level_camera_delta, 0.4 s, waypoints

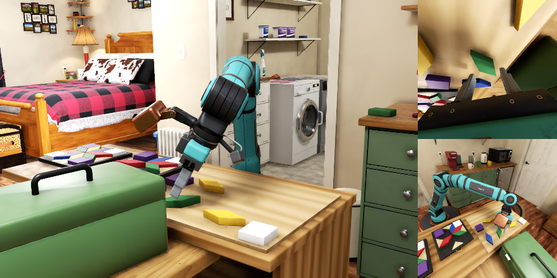R -74 312 905, -47 88 8, -16 0 -99, 54. Camera 1250, 0 22 98, 100 2 0

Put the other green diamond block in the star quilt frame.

R499519500500500500500
